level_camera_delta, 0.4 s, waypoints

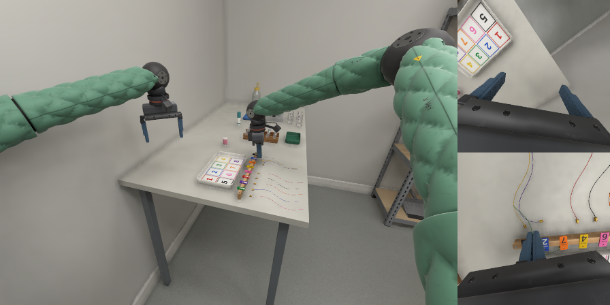R 144 448 824, 12 99 -2, -19 0 -98, 1. L -237 297 688, 0 100 0, -93 0 -37, 110. Camera 490, 0 47 88, 100 0 0

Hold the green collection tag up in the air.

R465460492498468462504 L500500500500500500500
